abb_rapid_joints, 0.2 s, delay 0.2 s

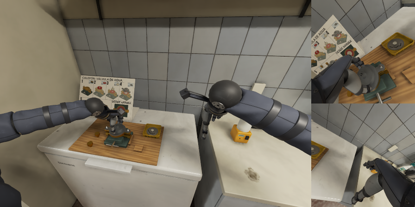R joints 91 17 -75 98 -124 97 -106, 560 5 222, 0 0 -100, 100 0 0, 96, tips 15 -12 123, 21 106 124, 4 106 125, -13 107 122, -28 104 102. L joints 104 83 -109 112 61 -58 52, 512 431 102, 0 -1 -100, -97 -24 0, 55, tips 16 -9 124, 24 -79 125, 7 -79 125, -10 -43 56, -22 -42 51. Torso joints 673. Base. Camera 132 36 558, 78 35 -52, 40 -92 0
T_ROB_R: MoveAbsJ [90.9,16.9,-74.7,97.7,-123.8,97.1,-106.1], vmax, fine, tool0;
T_ROB_R: g_MoveTo 96.0;
T_ROB_R: Set_thumb [14.9,-12.0,123.1];
T_ROB_R: Set_index [21.1,105.6,124.2];
T_ROB_R: Set_middle [3.9,106.3,125.3];
T_ROB_R: Set_ring [-12.6,106.7,121.6];
T_ROB_R: Set_little [-28.2,104.4,102.2];
T_ROB_L: MoveAbsJ [103.6,83.3,-109.4,112.1,61.0,-58.3,52.3], vmax, fine, tool0;
T_ROB_L: g_MoveTo 55.3;
T_ROB_L: Set_thumb [15.7,-8.8,124.4];
T_ROB_L: Set_index [23.7,-78.9,125.4];
T_ROB_L: Set_middle [6.6,-79.3,125.1];
T_ROB_L: Set_ring [-10.5,-43.3,55.5];
T_ROB_L: Set_little [-22.1,-41.9,50.5];
Set_torso [673.1];
Set_base [0.0,0.0,0.0];

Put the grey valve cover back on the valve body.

T_ROB_L: MoveAbsJ [103.7,83.5,-109.2,112.2,61.2,-58.6,52.1], vmax, fine, tool0;
T_ROB_L: g_MoveTo 56.9;
T_ROB_L: Set_thumb [15.3,-6.7,124.6];
T_ROB_L: Set_index [23.7,-80.1,125.4];
T_ROB_L: Set_middle [6.9,-80.4,125.3];
T_ROB_L: Set_ring [-10.2,-42.8,55.8];
T_ROB_L: Set_little [-21.3,-41.1,51.2];
Set_base [-0.1,0.0,0.0];
